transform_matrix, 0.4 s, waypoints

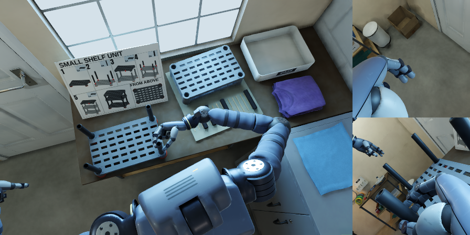R 309 20 1033, -72 68 -13, 69 73 3, 18, tips 15 30 125, 24 63 125, 6 63 126, -11 43 56, -22 42 51. L 311 539 1136, 7 -24 -97, -25 -95 21, 73, tips 15 -3 124, 24 -90 126, 6 -91 125, -10 -40 67, -21 -39 59. Base. Camera 86 25 1976, 32 -10 -94, -32 -95 0
right matrix: -0.113 0.688 -0.717 0.309 0.072 0.725 0.685 0.020 0.991 0.025 -0.132 1.033; gripper: 0.018; thumb: 0.015 0.030 0.125; index: 0.024 0.063 0.125; middle: 0.006 0.063 0.126; ring: -0.011 0.043 0.056; little: -0.022 0.042 0.051
left matrix: 0.967 -0.245 0.073 0.311 -0.222 -0.946 -0.237 0.539 0.128 0.213 -0.969 1.136; gripper: 0.073; thumb: 0.015 -0.003 0.124; index: 0.024 -0.090 0.126; middle: 0.006 -0.091 0.125; ring: -0.010 -0.040 0.067; little: -0.021 -0.039 0.059
base: 0.000 0.000 0.000

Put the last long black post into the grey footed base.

right matrix: -0.112 0.688 -0.717 0.319 0.075 0.725 0.685 0.011 0.991 0.023 -0.133 1.039; gripper: 0.032; thumb: 0.015 0.021 0.125; index: 0.024 0.072 0.125; middle: 0.006 0.071 0.126; ring: -0.011 0.042 0.058; little: -0.021 0.041 0.051
left matrix: 0.967 -0.245 0.073 0.311 -0.222 -0.946 -0.237 0.539 0.127 0.213 -0.969 1.136; gripper: 0.072
